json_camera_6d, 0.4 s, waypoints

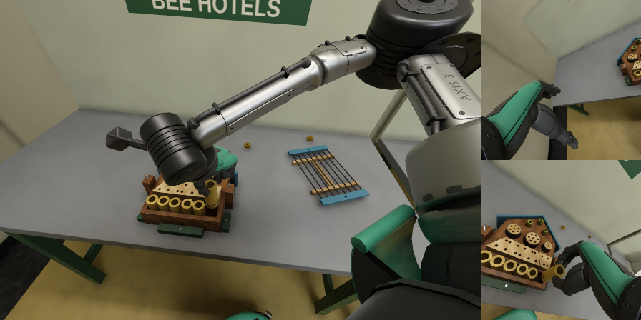R -68 56 425, -5 72 70, 28 -66 70, 23, tips 15 29 124, 24 66 125, 6 67 125, -10 42 56, -22 42 51. L -470 9 124, -5 72 70, 32 67 -67, 96, tips 15 12 123, 21 -106 124, 4 -106 125, -13 -107 122, -28 -104 102. Base. Head -28 39. Camera 511, 5 -72 -69
{"right": {"position": [-0.068, 0.056, 0.425], "rotation": [-0.958, -0.230, 0.172, 0.283, -0.658, 0.698], "gripper": 0.023, "thumb": [0.015, 0.029, 0.124], "index": [0.024, 0.066, 0.125], "middle": [0.006, 0.067, 0.125], "ring": [-0.010, 0.042, 0.056], "little": [-0.022, 0.042, 0.051]}, "left": {"position": [-0.470, 0.009, 0.124], "rotation": [0.945, -0.194, 0.262, 0.322, 0.670, -0.669], "gripper": 0.096, "thumb": [0.015, 0.012, 0.123], "index": [0.021, -0.106, 0.124], "middle": [0.004, -0.106, 0.125], "ring": [-0.013, -0.107, 0.122], "little": [-0.028, -0.104, 0.102]}, "base": [0.000, 0.000, 0.000], "head": [-0.494, 0.684]}

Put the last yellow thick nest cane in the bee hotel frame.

{"right": {"position": [-0.068, 0.060, 0.429], "rotation": [-0.958, -0.230, 0.171, 0.282, -0.654, 0.702], "gripper": 0.008, "thumb": [0.016, 0.040, 0.120], "index": [0.023, 0.060, 0.123], "middle": [0.006, 0.061, 0.123], "ring": [-0.010, 0.042, 0.056], "little": [-0.021, 0.042, 0.051]}, "left": {"position": [-0.470, 0.009, 0.125], "rotation": [0.945, -0.194, 0.262, 0.322, 0.670, -0.669], "gripper": 0.096, "thumb": [0.015, 0.012, 0.123], "index": [0.021, -0.106, 0.124], "middle": [0.004, -0.106, 0.125], "ring": [-0.013, -0.107, 0.122], "little": [-0.028, -0.104, 0.102]}, "base": [0.000, -0.001, 0.001], "head": [-0.493, 0.683]}
